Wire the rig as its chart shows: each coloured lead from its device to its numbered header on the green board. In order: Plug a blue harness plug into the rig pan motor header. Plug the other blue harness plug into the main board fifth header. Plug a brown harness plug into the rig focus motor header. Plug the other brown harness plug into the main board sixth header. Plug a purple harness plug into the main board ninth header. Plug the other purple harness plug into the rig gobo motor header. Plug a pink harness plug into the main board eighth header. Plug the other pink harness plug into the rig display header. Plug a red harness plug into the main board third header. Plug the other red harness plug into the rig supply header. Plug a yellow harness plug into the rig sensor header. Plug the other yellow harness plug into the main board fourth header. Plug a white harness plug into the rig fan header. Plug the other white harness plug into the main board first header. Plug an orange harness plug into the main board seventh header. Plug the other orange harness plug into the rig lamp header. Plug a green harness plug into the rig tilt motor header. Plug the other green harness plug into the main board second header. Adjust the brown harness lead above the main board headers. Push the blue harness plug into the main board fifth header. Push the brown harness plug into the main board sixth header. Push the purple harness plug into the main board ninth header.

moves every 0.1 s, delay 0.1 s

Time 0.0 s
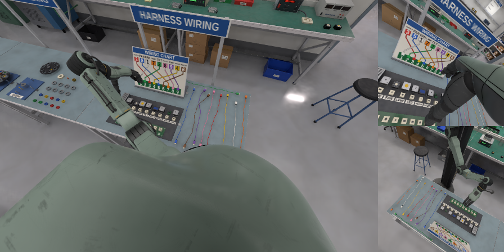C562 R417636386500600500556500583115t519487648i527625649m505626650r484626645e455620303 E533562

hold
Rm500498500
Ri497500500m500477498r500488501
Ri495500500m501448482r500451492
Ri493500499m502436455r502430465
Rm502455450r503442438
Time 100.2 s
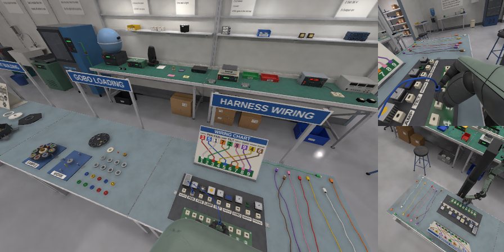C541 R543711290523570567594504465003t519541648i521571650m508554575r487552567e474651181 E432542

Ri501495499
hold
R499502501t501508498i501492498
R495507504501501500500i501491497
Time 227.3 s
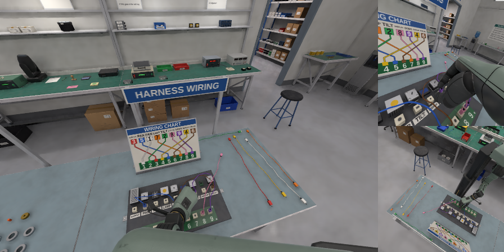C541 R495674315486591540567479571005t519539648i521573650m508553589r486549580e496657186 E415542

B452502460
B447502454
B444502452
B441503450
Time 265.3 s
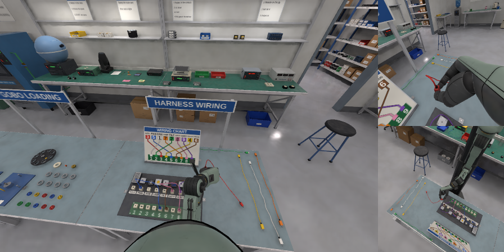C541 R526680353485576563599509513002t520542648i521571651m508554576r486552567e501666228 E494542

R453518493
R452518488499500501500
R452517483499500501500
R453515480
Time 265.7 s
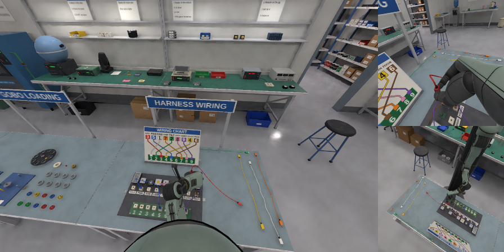C541 R505688350486576564599509511002t520542648i521571651m508554576r486552567e505665226 E494542

R454515478499499501500
R455515478499498500500
R456515478500498500500
R456515478501497500500
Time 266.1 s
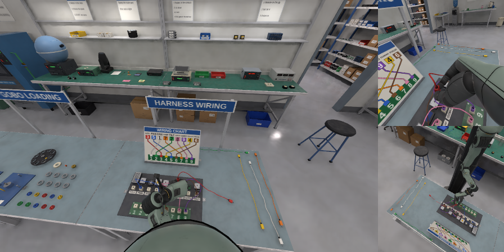C541 R484694341487576564599508511002t520542648i521571651m508554576r486552567e509665227 E494542

R456516478502496499500
R455517477503495499500
R454518476504494499500
R454522476504492501500
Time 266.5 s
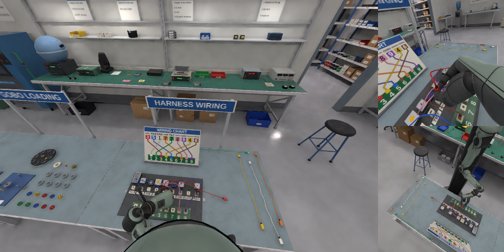C541 R464701331485573567599505516002t520542648i521571651m508554576r486552567e511666232 E494542

R453527476505488504500
R460534479503487503500
R472541485499489499500
R483541492496492496500
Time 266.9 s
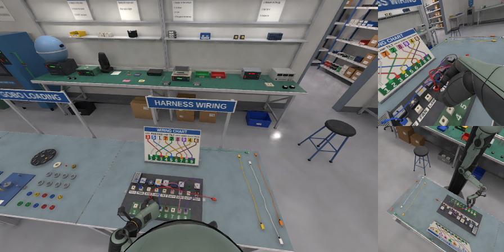C541 R444712321474566570595505531002t520542648i521571651m508554576r486552567e509666236 E494542

R493533497496496495500
R498520499497499495500
R500508500
hold
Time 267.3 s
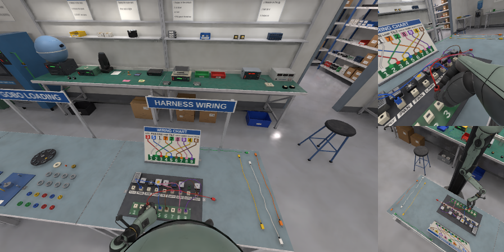C541 R440727319474571566593499537002t520542648i521571651m508554576r486552567e504666238 E494542

Rt502512496i502488496m500500499
R500500500499500500500t502508498i501492498
hold
hold
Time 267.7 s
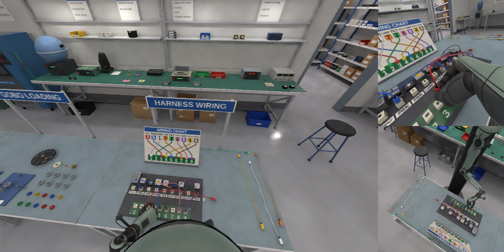C541 R440727319475571565593499537002t520541648i521571651m508554575r486552567e504666238 E494542

hold
hold
hold
hold
R495506499500499499500
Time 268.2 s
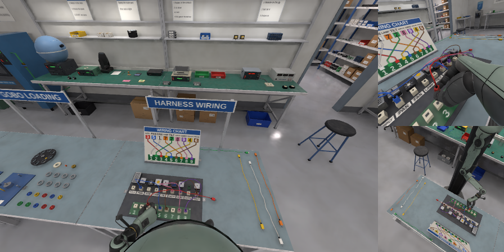C541 R440727319475572565593499537003t521541648i521572651m508554575r486552567e504666238 E494542

R491512498501499498500
R491513498501499498500
R493513499500499498500
R496510500500500499500
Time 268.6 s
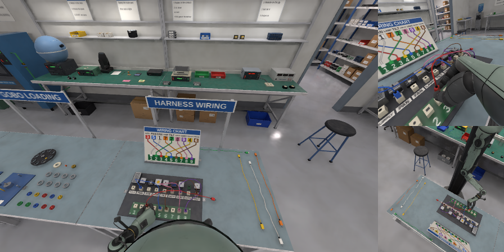C541 R437731318476571566592497538002t521541648i521572651m508554575r486552567e500666240 E494542

R499506500t500509497i501490497
R502505501i501491497
R502504502
R501504502
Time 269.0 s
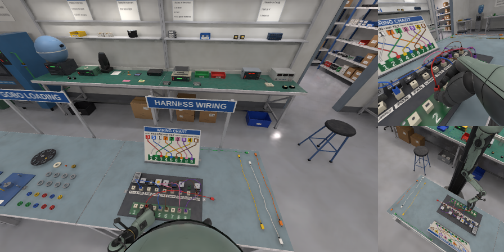C541 R436735319476572566592496538002t521542648i521572651m508554575r486552567e498666240 E494542

R500504501t500508498
R500503500
R500503500t500510497i502489497
R500503501t501512496i502488496m500500501
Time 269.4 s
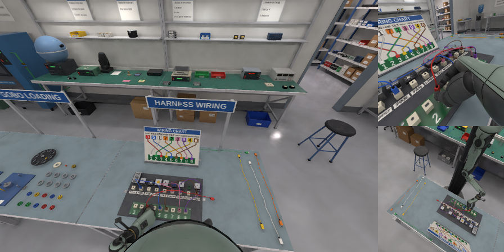C541 R436736319476572566592496538002t521541648i521571651m508554575r486552567e497666241 E494542

Rt500514496i502486496
Rt500515495i502484495
Rt501517495i503482494
Ri503481493
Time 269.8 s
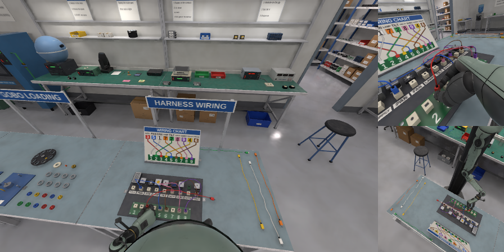C541 R436736319476571566592496538001t520543648i521571651m508554576r486552567e497666241 E494542

hold
Rt501517494
hold
hold
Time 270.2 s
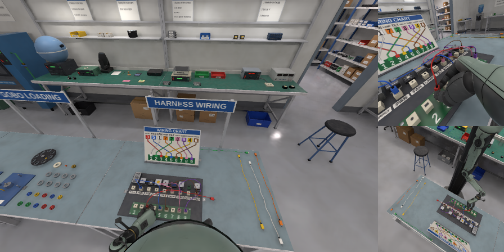C541 R436736319476572566592496538001t521542648i521571650m508554576r486552567e497666241 E494542

hold
hold
hold
hold
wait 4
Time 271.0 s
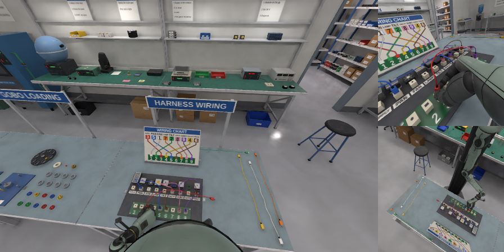C541 R436737319476572566592496538001t520543648i521571650m508554576r486552567e497666241 E494542

hold
hold
hold
hold
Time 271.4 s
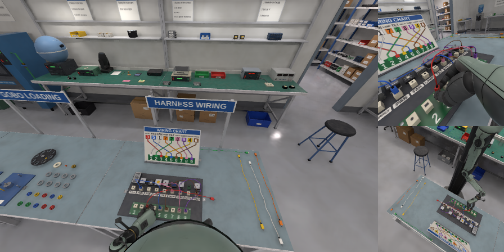C541 R436737319476572566592496538001t520542648i521570650m508554576r486552567e497666241 E494542

hold
hold
hold
hold
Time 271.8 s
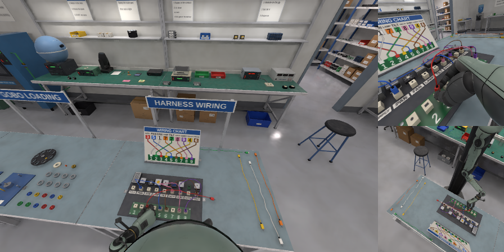C541 R436737319476572566592496538001t520543648i521570650m508554576r486552567e497666241 E494542

hold
hold
hold
hold
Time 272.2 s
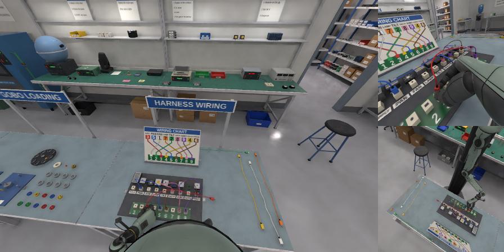C541 R436737319476572566593496538000t520543648i521570650m508554576r486552567e497666241 E494542

R499501500
hold
hold
hold
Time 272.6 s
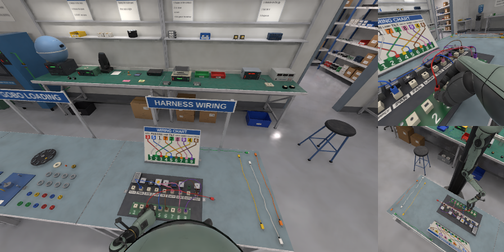C541 R436737319476572566593496538000t520543648i521570650m508554576r486552567e497666241 E494542

hold
hold
R498503500t503523492i504478492
R498505501t503524491i504477491
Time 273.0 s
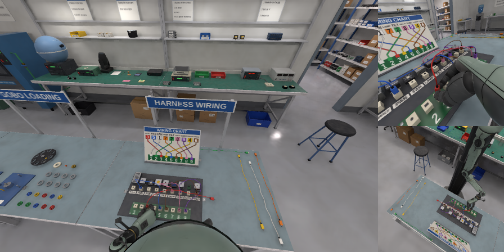C541 R436737319476572566593496538000t520543648i521570650m508554576r486552567e497666241 E494542

R498505501
R499507501i504475491
R499508501
R499509501
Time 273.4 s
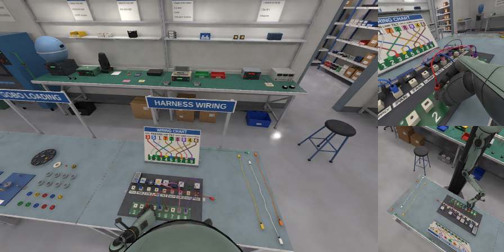C541 R436738319476571566592496538000t521543648i521571651m508554576r486552567e496666241 E494542

R499510502
Rt500521492i505472489
R500504501
R500502501
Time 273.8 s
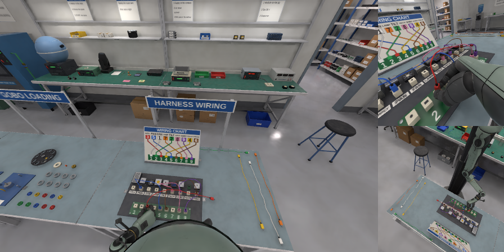C541 R436739319476571566593496538000t522544648i521572651m508554576r486552567e495666242 E494542

R500500501
R500499501
R500499501
hold
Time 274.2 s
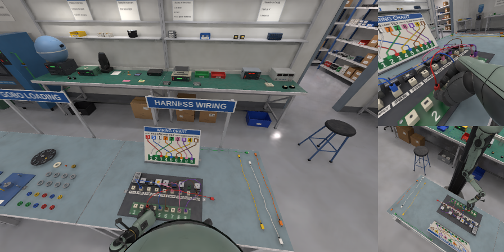C541 R436739319476572565592496538000t522543648i522572651m508554576r486552567e496666241 E494542

hold
Rt501511496i502486495
R500499500t500501500i500501500
Rt500499500
R500499500
Ri500500499
Rt501500500i500501500
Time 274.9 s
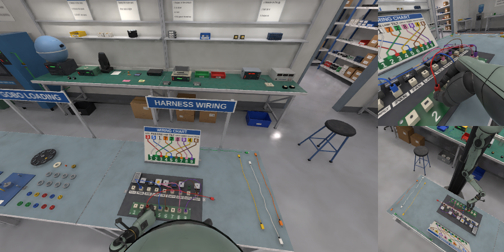C541 R436738319476572565592496538004t521541648i521574651m508554576r486552567e496666241 E494542

Rt500496500i499505500m500500501r500500501
Rt500493500i499505499m500501504r500498505
Rt499494500i500502499m500499508r500499506
Rt499498500i500499499m500499505r500499506
Rt499501500m500499507r500499506
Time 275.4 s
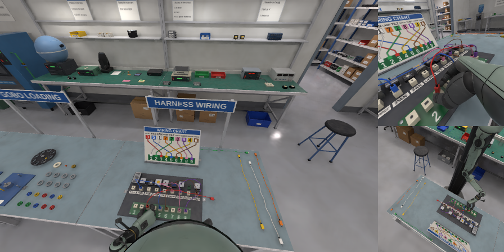C541 R436738319476572566592496538012t521535648i521578650m508554580r487551572e496666241 E494542

Rm500499506r500498505
Rr500498504
hold
Rm499500501
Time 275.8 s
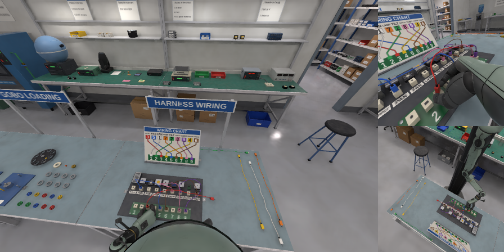C541 R436738319476572566592496538010t520536648i521577650m508552588r487548579e496666241 E494542

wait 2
R500498502494500500500
R500496503487501500500
R500495503485501500500
R500495503486501500500
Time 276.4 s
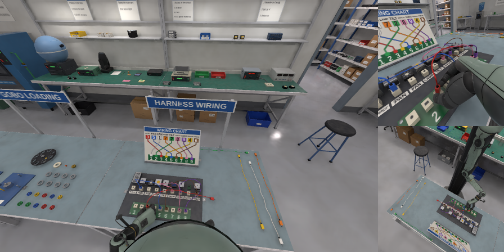C541 R436738320477578559593500538010t520536648i521577650m508552589r487548579e497666241 E494542

R500497502492501500500
R500499501497500500500
hold
hold
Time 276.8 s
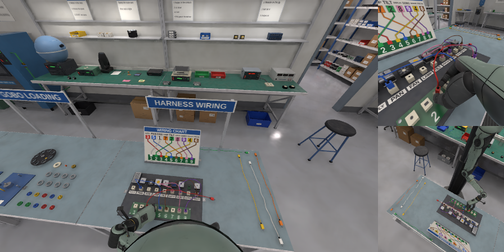C541 R436737320477585548593505536010t520536648i521577650m508552589r487548579e497666241 E494542

Ri500499500
Rt500504500i500496500
hold
Ri500495500
Rt500503500i501495500
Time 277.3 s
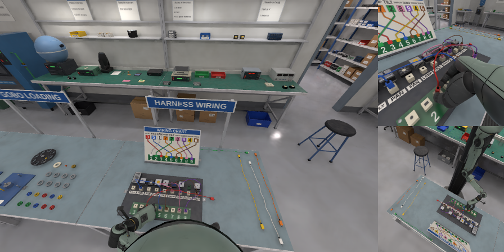C541 R436737320477585548593505537005t520539648i521574650m508552589r487548579e497666241 E494542

Rt500503500i500499500
Rt499500500i500498500
Rt500505499i501493498m500500499r500500499
Rt501511497i502487496m501500496r500500496
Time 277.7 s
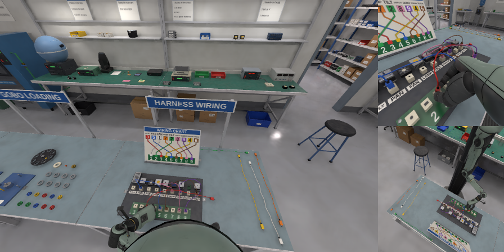C541 R436737320477585548593505537004t520540649i521572651m507552589r487548579e497666242 E494542

Rt502514495i503484494
Rt501514495m500500496r500500496
Rt501515495i502484495m500500496r500500497
Ri502485495m500500496r500500497
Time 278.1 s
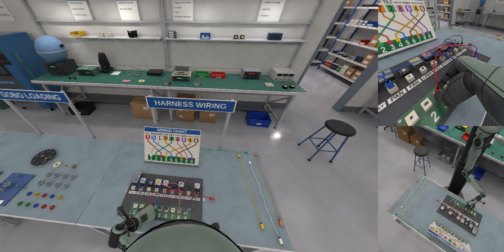C541 R436737320477585548593505537001t520541648i522570650m508552584r487548575e497666241 E494542

Rm500500496r500501497
Rm500500496r500501497
hold
Rt502515496m500500497r500501497
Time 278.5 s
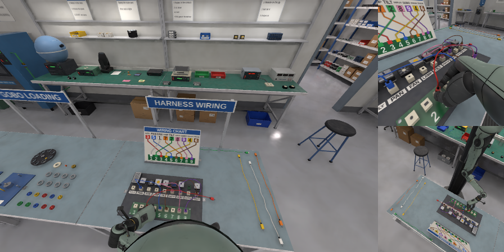C541 R436737320477585548593505536002t520541648i521570650m508552579r487549571e497666241 E494542

hold
Rm500501498r500501498
hold
Rm500501499r500502499
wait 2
R499501500502502497500t503522492i504478491
